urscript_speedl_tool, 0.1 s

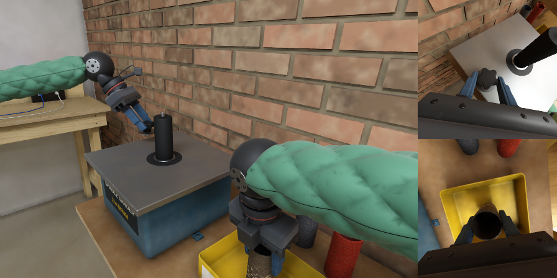R 112 370 344, 16 98 13, 66 0 -75, 52. L -188 233 706, 61 78 -9, -13 0 -99, 43. Base. Camera 460, 1 36 93, 100 -3 0

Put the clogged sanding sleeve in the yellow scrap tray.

speedl(in_tool([0.000, -0.003, 0.001, 0.00, 0.00, 0.00]), a=5) # right
rq_move(93) # right
speedl(in_tool([0.000, 0.000, 0.000, 0.00, 0.00, 0.00]), a=5) # left
rq_move(177) # left
set_base([0.000, 0.000, 0.00])
